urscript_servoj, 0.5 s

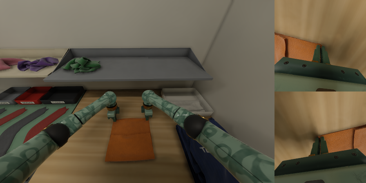R joints 62 3 -64 47 86 -105 -21, 538 -74 15, -9 -1 -100, -99 -4 9, 5. L joints 55 17 -56 63 87 -111 -18, 527 166 15, -9 -1 -100, 100 4 -9, 4. Torso joints 364. Base. Head 0 40. Camera 141 0 610, 77 0 -64, 0 -100 0
servoj([1.0771, 0.0504, -1.1129, 0.8162, 1.4965, -1.8307, -0.3649]) # right
rq_move(243) # right
servoj([0.9589, 0.3051, -0.9775, 1.0967, 1.5129, -1.9313, -0.3068]) # left
rq_move(245) # left
set_torso([0.364])
set_base([0.000, 0.000, 0.0000])
set_head([-0.0008, 0.6994])

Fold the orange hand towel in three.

servoj([1.0485, 0.1283, -1.1209, 1.0112, 1.5004, -1.8742, -0.2431]) # right
rq_move(255) # right
servoj([0.9374, 0.3609, -0.9801, 1.2366, 1.5251, -1.9610, -0.2267]) # left
rq_move(255) # left
set_base([0.000, 0.000, 0.0001])
